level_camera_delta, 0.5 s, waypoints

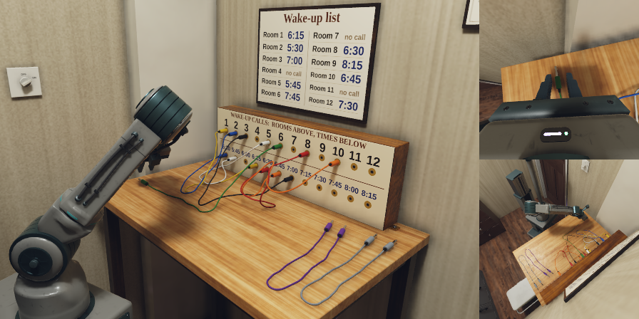R -311 434 1241, -36 76 53, 83 -1 56, 29. Camera 497, 0 31 95, 100 -2 0

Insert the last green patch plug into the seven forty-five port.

R499548495500490500500
